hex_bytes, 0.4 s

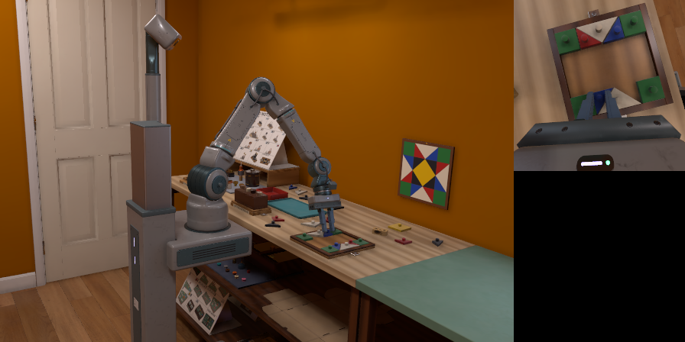R 272 571 1697, 15 92 -36, -92 -1 -39, 20. Base. Camera 604, 1 21 98, 100 -2 0

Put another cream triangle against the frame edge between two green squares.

8277FC794800800800C20800800800
